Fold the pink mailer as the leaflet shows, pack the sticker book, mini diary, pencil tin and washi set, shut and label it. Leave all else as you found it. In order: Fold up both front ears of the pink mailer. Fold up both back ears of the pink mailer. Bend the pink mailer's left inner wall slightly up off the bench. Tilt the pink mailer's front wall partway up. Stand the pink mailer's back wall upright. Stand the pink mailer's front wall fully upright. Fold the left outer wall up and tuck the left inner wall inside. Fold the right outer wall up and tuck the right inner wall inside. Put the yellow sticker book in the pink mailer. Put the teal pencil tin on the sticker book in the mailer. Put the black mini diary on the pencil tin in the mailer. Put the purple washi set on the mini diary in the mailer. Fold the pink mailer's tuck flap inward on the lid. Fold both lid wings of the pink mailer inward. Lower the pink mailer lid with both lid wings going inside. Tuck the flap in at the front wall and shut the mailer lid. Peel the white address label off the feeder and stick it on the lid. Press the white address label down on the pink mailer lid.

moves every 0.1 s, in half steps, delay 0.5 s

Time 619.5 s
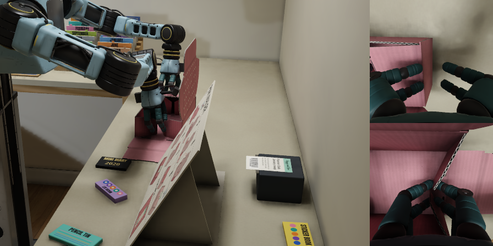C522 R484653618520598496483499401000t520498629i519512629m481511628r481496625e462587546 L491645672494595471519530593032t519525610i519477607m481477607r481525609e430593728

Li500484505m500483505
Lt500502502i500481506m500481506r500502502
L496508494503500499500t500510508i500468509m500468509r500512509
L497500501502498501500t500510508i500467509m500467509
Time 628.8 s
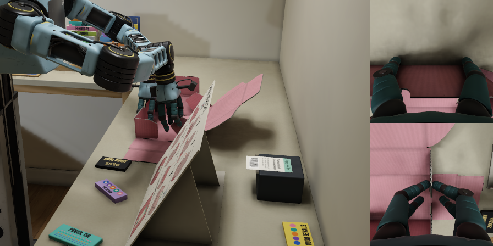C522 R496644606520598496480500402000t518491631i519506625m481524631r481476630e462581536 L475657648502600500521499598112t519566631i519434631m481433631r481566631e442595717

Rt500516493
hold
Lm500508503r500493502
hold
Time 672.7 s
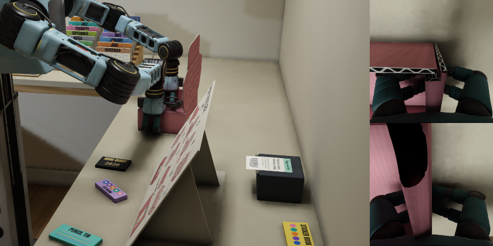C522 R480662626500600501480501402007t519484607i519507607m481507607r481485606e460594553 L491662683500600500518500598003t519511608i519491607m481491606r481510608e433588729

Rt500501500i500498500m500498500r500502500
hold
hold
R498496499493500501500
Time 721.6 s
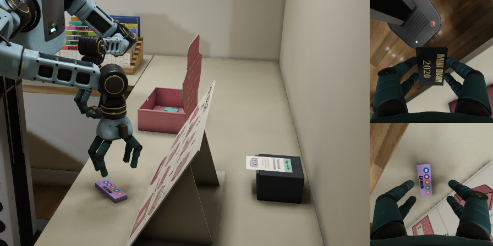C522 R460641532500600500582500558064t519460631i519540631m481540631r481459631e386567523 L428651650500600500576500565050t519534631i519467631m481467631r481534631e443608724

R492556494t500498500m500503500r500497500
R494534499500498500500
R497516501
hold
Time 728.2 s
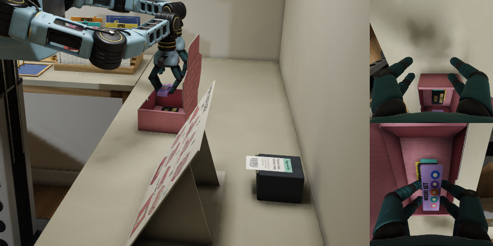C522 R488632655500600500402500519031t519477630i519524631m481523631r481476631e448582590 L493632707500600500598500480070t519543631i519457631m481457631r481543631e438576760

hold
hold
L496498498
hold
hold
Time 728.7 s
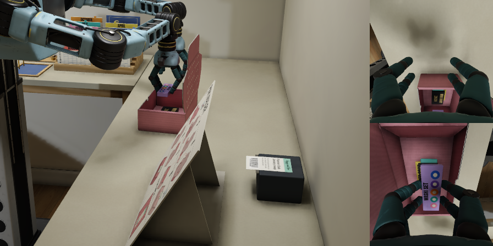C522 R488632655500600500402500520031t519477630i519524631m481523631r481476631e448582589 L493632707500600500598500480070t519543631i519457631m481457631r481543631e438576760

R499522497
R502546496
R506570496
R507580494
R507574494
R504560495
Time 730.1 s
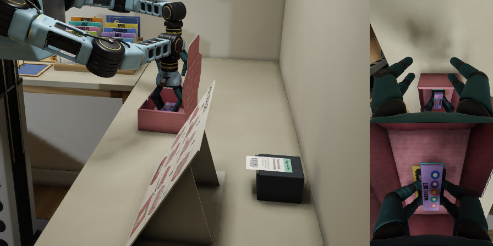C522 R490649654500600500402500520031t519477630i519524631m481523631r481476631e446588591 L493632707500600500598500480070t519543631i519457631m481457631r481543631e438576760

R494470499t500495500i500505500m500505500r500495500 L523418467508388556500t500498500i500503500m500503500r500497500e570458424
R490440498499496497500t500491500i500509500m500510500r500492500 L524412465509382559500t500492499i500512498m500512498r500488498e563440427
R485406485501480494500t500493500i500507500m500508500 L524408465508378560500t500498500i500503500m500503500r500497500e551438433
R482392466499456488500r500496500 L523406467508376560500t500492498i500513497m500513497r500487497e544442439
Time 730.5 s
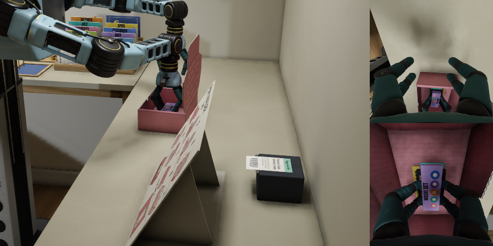C522 R490649654500600500402500520031t519476631i519524631m481523631r481475631e446588591 L494630706496600501599504490060t519538631i519461631m481461631r481539631e440576758

R481410439499424482500m500502500 L523408468508376560500t500501501i500499501m500500501r500500501e530456452
R482440418497396477500 L524408469508376560500t500495499i500508498m500509498r500492498
R476468404497380472500 L523410468508376562500t500502501i500496501m500496501r500504501
R470486399495372472500 L523412467508376562500i500497501
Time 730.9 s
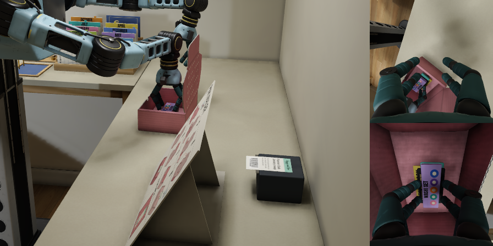C522 R490645654500600500402500519041t519471631i519529631m481528631r481471631e447587590 L497618701468595494583531546041t519528631i519471631m481471631r481529631e451571747

R463500405496370470500 L526424461513378565500
R458516416496370470500 L531438455519382567500
R457550440497380472500 L539458447518382569500
R460578461497396477500 L544476439512384567500
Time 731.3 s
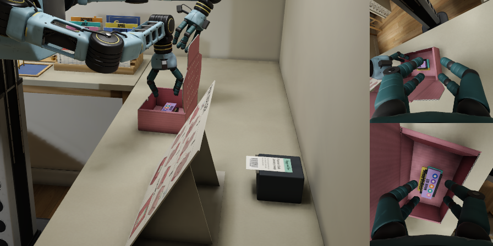C522 R488631646509600501402509485050t519467631i519533631m481533631r481467631e447582578 L501603696451581468521547586030t519524630i519478630m481478630r481522630e456563739

R469590480498430484500 L541508422506394557500e483514530
R482582492498460490500 L531534409498410545500
R491556496 L512550409497440527500
L498548420
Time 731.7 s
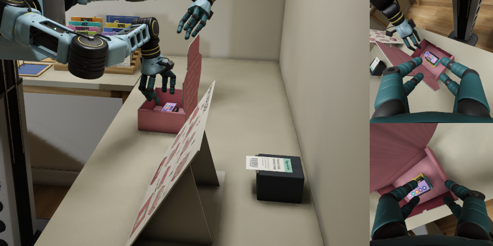C522 R483630632522597511439523424050t519467631i519533631m481533631r481467631e439580556 L506590689456567440447534578033t519525631i519475631m481475631r481525631e456562740

L493534447
hold
hold
L495502498
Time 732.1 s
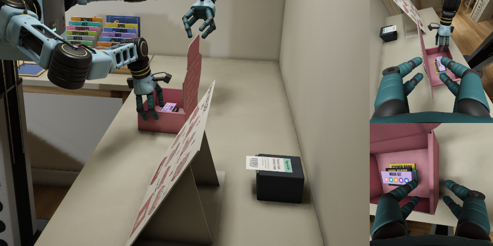C522 R478644627525594521483526405050t519467631i519533631m481533631r481467631e431584547 L514590675479559422404503528034t519525631i519475631m481475631r481525631e453565744

hold
L496500500500500500500
hold
Rt500505500i500495500m500495500r500505500 Lt500496500i500505500m500504500r500496500
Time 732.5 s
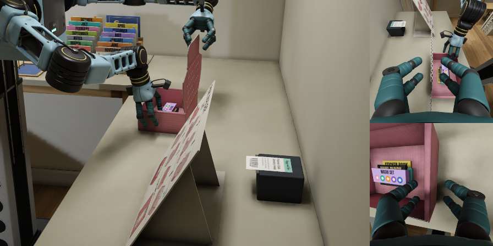C522 R478647627526594521485525405050t519467631i519533631m481533631r481467631e430585547 L514595666483558420402499520034t519525631i519475631m481475631r481525631e453567744

hold
Lt500496500i500505500m500504500
Rt500504500i500495500m500495500r500505500 Lt500496500i500505500m500504500r500496500
Rt500504500i500495500m500495500r500504500 Lt500496500i500505500m500504500r500496500
Rt500504500m500495500r500504500 Lt500496500i500505500m500504500r500496500
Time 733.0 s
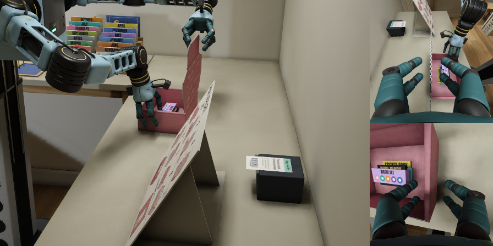C522 R478647627525594521484525405050t519467631i519533631m481533631r481467631e430585547 L513596666484557420402499520034t519525631i519475631m481475631r481525631e453567744

Rt500504500i500495500m500495500r500504500 L498498499t500496500i500505500m500504500r500496500
Rt500504500i500495500m500495500r500504500 Lt500496500i500505500m500504500r500496500
Rt500504500m500495500r500504500 Lt500496500i500505500m500504500r500496500
Rt500504500i500496500m500495500r500504500 Lt500496500i500505500m500504500r500496500
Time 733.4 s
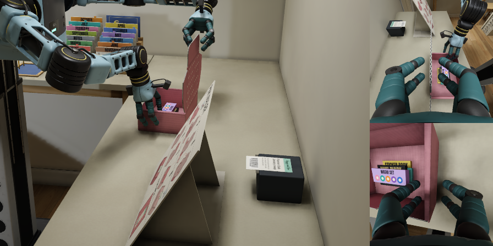C522 R478647627525594521484525405039t519472631i519528631m481527631r481473631e430585547 L513596666484557420402499520023t519520631i519481631m481480631r481521631e453567744

Rt500504500i500496500m500495500r500504500 Lt500496500i500505500m500504500r500496500
Rt500504500i500496500m500495500r500504500 Lt500496500i500505500m500504500r500496500
Rt500504500i500496500m500496500r500504500 Lt500496500i500505500m500499500r500496500
Rt500504500i500496500m500496500r500504500 Lt500496500i500505500r500502500
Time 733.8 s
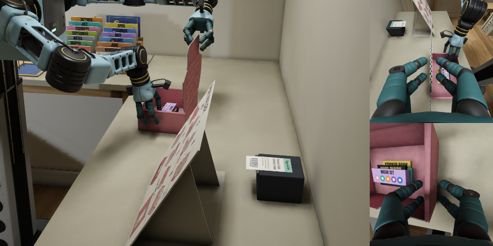C522 R478647627525594521484525405029t519477631i519522631m481522631r481477631e430585547 L513596666484557420402499520012t519515631i519486631m481484631r481516631e453567744

Rt500504500i500496500m500496500r500504500 Lt500496500i500501500
Rt500504500i500496500m500496500r500499500 Lt500497498i500506497m500506498r500495498
Rt500504500i500496500m500496500 Lt500491495i500516491m500517493r500484493
Rt500499500i500496500m500495500 Lt500486492i500525485m500525488r500475488
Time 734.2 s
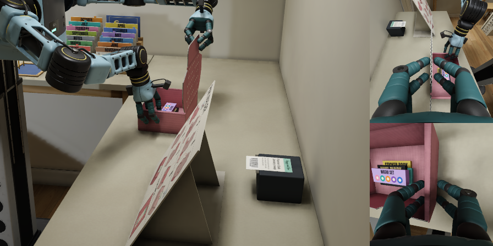C522 R478647627525594521484525405020t519482631i519518631m481516631r481481631e430585547 L514596666484557420402499520003t519510631i519491631m481488631r481512631e453567744

Ri500496500m500501500 Lt500485492i500525485m500521489
Rt500506498i500493497m500492496r500509497 Lm500518490
R497500501t500513495i500484492m500483491r500519493
Rt500518492i500478487m500475486r500525488
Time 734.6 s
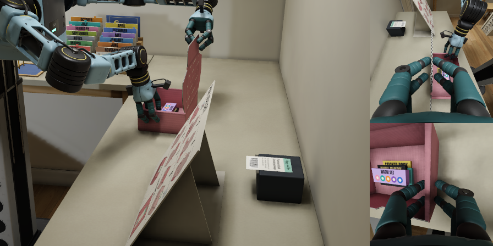C522 R478647627525594521484525405012t519486631i519514631m481513631r481485631e430585547 L513595666484557420402499520000t519508631i519492632m481487631r481513630e453567744

Rr500520490 L496498500499500497500
Rm500478488 L490498502495500481500
Ri500480489 L483500504492500459500
L471506507486500428500
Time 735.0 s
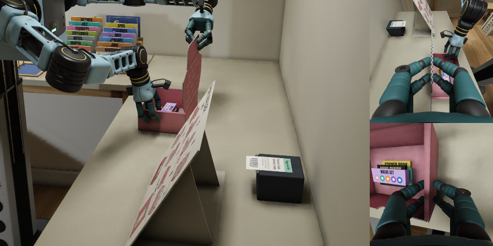C522 R478647627525594521484525405007t519486631i519510630m481510630r481485630e430585547 L514596666484558420402499520000t519507630i519494631m481494629r481507629e453567744

L463510510482500402500e415526594
L457520509477500383500e397534597
L457528508474502371500e391544583
L463536505475502369500t500489494m500516491
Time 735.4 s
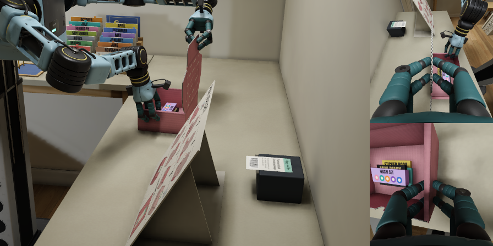C522 R478647627525594521485525404004t519488630i519508629m481509630r481488629e431585547 L513596666485557419402502519000t519507630i519494631m481494629r481507629e452567745

L471542502476502370500
L480546500477500372500
L488548501477498372500r500479488e417682450
Ri500480489m500480489r500521489 L498546505478494381500e416702407
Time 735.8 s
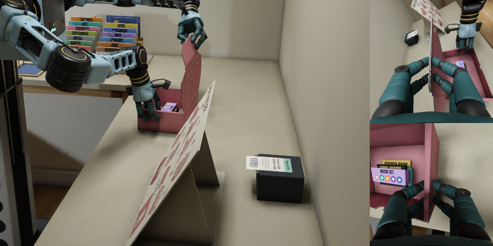C522 R478647627525594521485525404004t519488630i519508629m481509630r481488629e431585547 L509596667511550414414548517000t519506629i519493631m481495628r481508629e441571759

L504544511478492396500e423690377
L505536513484490427500e446634389
R498498499i500479488 L502524510490492458500
hold
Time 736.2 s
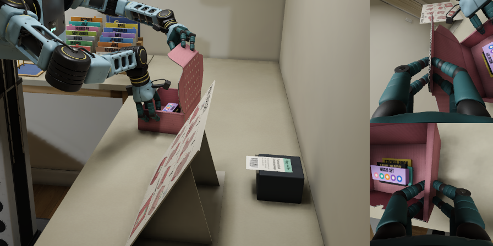C522 R478647627525594521484525405004t519489630i519509630m481508630r481487629e431585547 L504601667534518408467594507000t519506629i519493631m481494629r481508629e426584766

hold
L499504502501498498500
hold
hold
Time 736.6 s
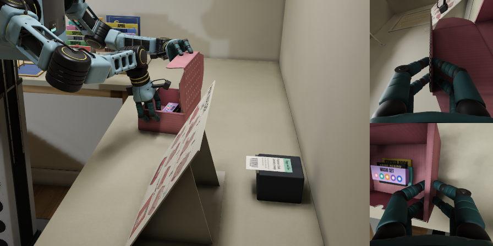C522 R478647627526594521484525405004t519489630i519509629m481508630r481488629e431585547 L505607668536483408528596494000t519506629i519493631m481494629r481508629e414615748

L498500499500500500500
hold
hold
hold
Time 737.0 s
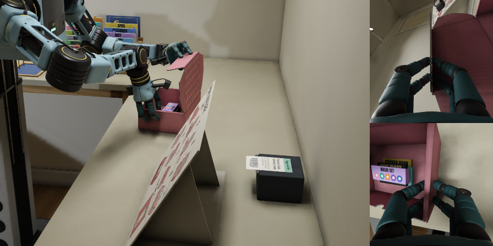C522 R478647627526594521484525405004t519489630i519509629m481508630r481487629e431584547 L504608668536480409533594493000t519506629i519493631m481494629r481508629e413616746

hold
L498498499500500500500
Ri500480490m500480490r500522489
hold
hold
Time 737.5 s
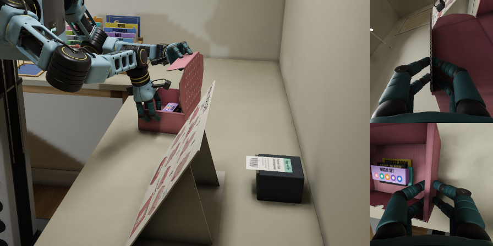C522 R478647627525594521484525405004t519489630i519509629m481508630r481487629e431585547 L504608668536480409533594493000t519506629i519493631m481494629r481508629e413616746

Rt500509496i500487494m500488494r500513494 Lt500493497i500516491m500511494r500487493
Rt500502499i500498499m500498499r500502499 Lt500499500i500503499m500502499r500498499
Rt500498500i500502500m500502500r500498500 L497500501t500502500i500498500m500498500r500502500
Rt500496500i500504500m500504500r500496500 Lt500504500i500496500m500496500r500504500
Rt500492500i500509500m500510500r500492500 Lt500509500i500490499m500492500r500508500
Rt500487500i500515500m500516500r500487500 Lt500516501i500483499m500482501r500516501
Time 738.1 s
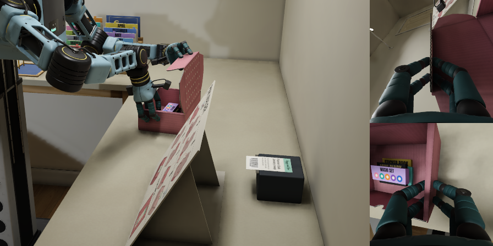C522 R478647627525594521484525405004t519489630i519509629m481508630r481488629e431585547 L504608667536480409533594492000t519506629i519493631m481494629r481508629e414616746

Rt500490501i500512501m500513501r500491501 Lt500514501i500484498m500482501r500513501
Rr500495501 Lt500510501i500487498m500488501r500509501
Ri500503501 Lm500496501r500504501
Lr500504501
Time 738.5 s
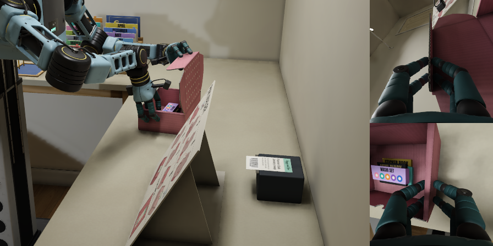C522 R478647627525594521484525405010t519485630i519512630m481511630r481484630e431584547 L504607668536480409533594493005t519509629i519488632m481491629r481511629e413616746

R498488499 L497496501501498507500i500501499r500505501
R498460499 L496490505506498527500i500504500
R503424493501488498500 L494480513512498553500i500506500r500505501
R514388478500458489500 L489466521517500582500i500507501r500502501e532374610
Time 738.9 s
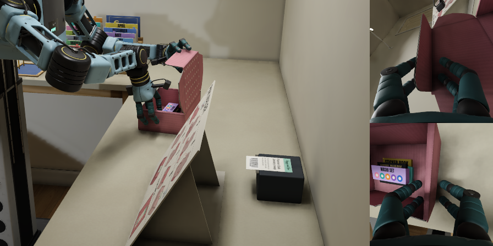C522 R478647627525594521484525405033t519475631i519524630m481524631r481475630e430584547 L504608668536480409533594493037t519523631i519470631m481475630r481522630e413616746

R527364459500426480500 L486452537521502601500i500507501r500499500
R536352444499398473500 L483436563526502610500i500506501
R542350433497382466500 L494432583533512593500i500503500
R550352430494376460500 L517444582545536542500i500501500
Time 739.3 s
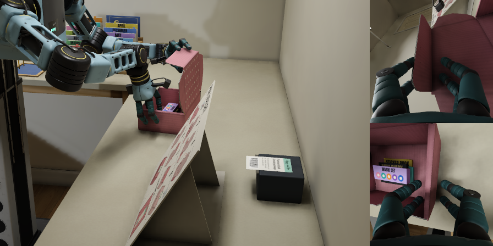C522 R478644626525594521484525405035t519474631i519525631m481525631r481475631e431582546 L504607668538485409525597495041t519525631i519467630m481475631r481526631e414612751

R559372434490376454500 L539462565551564489500
R576414446484380447500 L552480540551582448500e619502423
R585472461487390451500 L555492524546588426500
R578540486499408473500 L549496513541586411500
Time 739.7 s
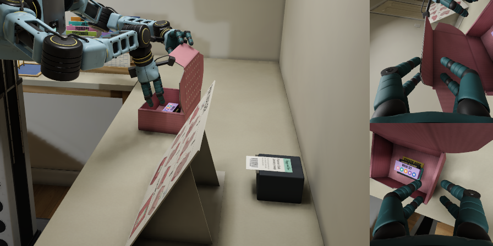C522 R483622620524592531526524407035t519474631i519525631m481525631r481475631e426572539 L502600674535517408472596507034t519525631i519474631m481475631r481526631e420585768

R558584508504430495500 L542500510535584404500
R534594526505458504500 L538504508533582401500
R516576529 L533512510528584401500
R503546523 L526520511529588404500
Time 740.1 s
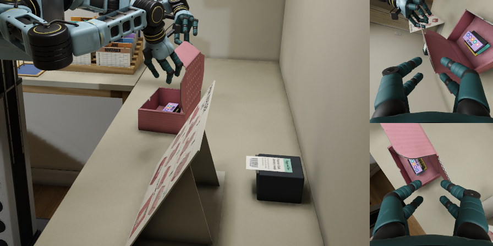C522 R491604611522589540578508438035t519474631i519525631m481525631r481475631e424568537 L507595684511539409477590536034t519525631i519475631m481475631r481526631e430583763

L516530514529594408500
L507542514532598416500e531476463
R498502499 L500558509535598426500
L495578498533590436500
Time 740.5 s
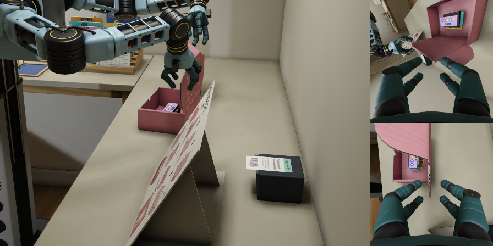C522 R502613611511587548598500478035t519474631i519525631m481525631r481475631e431573544 L515595687495557418542576550034t519525631i519475631m481475631r481526631e445581751

R498500499 L491588485529574449500
L489586475519548467500
L490568474
L491542481
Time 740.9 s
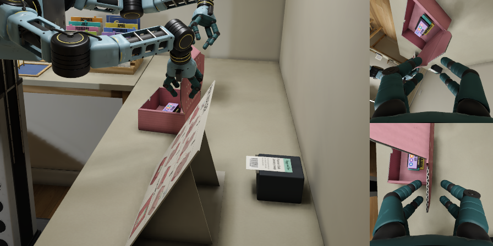C522 R503619614509587549598500481035t519474631i519525631m481525631r481475631e433575546 L519600689491573432591534524034t519525631i519475631m481475631r481526631e451578745

hold
hold
hold
hold
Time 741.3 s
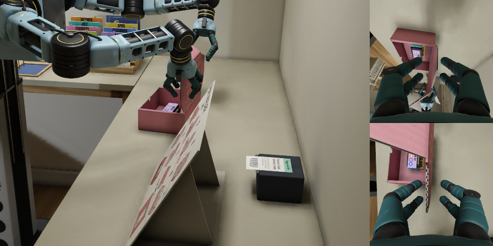C522 R503619614509587549598500481035t519474631i519525631m481525631r481475631e433575546 L518615688489586450598502482034t519525631i519475631m481475631r481526631e452580741

hold
hold
R497498501
hold
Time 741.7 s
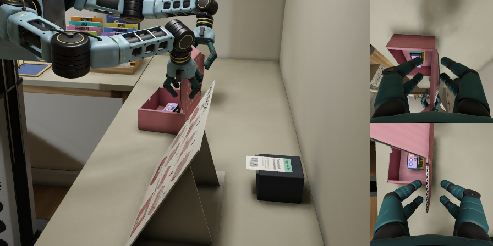C522 R503619614509587549598500481035t519474631i519525631m481525631r481475631e433575546 L517619686490587451598500480034t519525631i519475631m481475631r481526631e452581741

hold
R495472487 L500472515
R492452473 L504450526
R486456472499506497500 L511454516499506497500
R483482484500510496500 L515482496498510495500
R489518504500510496500 L510518476498510495500
R498540519 L503542469
R503538519 L498538475
R501522513
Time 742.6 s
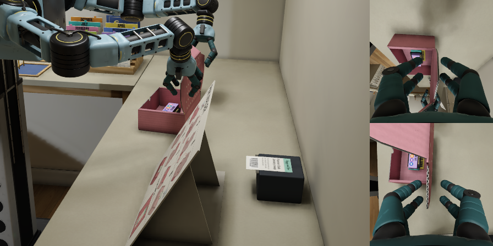C522 R503616612510587549598500481035t519474631i519525631m481525631r481475631e432574545 L518616688490587451598500481034t519525631i519475631m481475631r481526631e452580742

hold
hold
hold
hold
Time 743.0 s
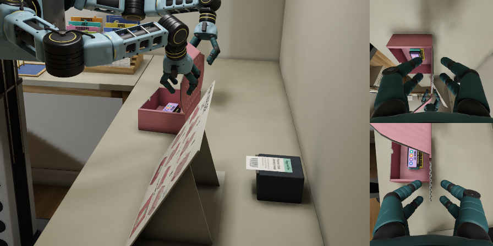C522 R502617612514587548597498476035t519474631i519525631m481525631r481475631e430575543 L520617685489586451597498476034t519525631i519475631m481475631r481526631e454580738

Rt500505500i500495500m500495500r500504500 Lt500496500i500504500m500505500r500495500
hold
Rt500505500m500495500r500504500 Lt500496500i500504500m500505500r500495500
Rt500505500i500495500m500495500r500504500 Lt500496500i500504500m500505500r500495500
